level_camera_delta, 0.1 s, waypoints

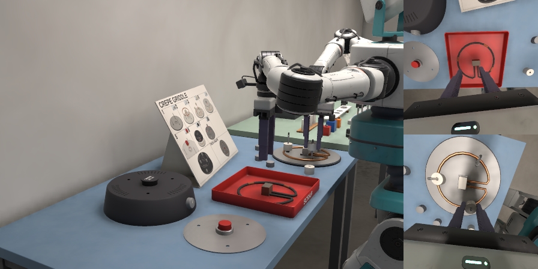R 405 434 1540, 1 100 0, 90 -1 -44, 33. L 186 363 1206, 0 100 0, 39 0 92, 52. Base. Camera 502, 0 25 97, 100 0 0

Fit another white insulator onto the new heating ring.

R500529500500500501517 L500500501500501500500 B500500500
